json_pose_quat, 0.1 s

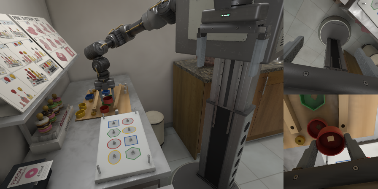R 373 -489 100, 0 0 -100, -90 44 0, 56. L 321 138 396, 0 0 -100, 0 -100 0, 110. Base. Camera 681 302 506, -52 -73 -44, -79 61 -8
{"right": {"position": [0.373, -0.489, 0.100], "rotation": [0.001, 0.528, -0.849, 0.001], "gripper": 0.056}, "left": {"position": [0.321, 0.138, 0.396], "rotation": [0.001, -1.000, 0.000, 0.000], "gripper": 0.110}, "base": [0.000, 0.000, 0.000]}

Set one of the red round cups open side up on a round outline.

{"right": {"position": [0.399, -0.430, 0.100], "rotation": [0.001, 0.526, -0.851, 0.001], "gripper": 0.053}, "left": {"rotation": [0.000, -1.000, 0.000, 0.000]}, "base": [0.000, 0.000, -0.001]}
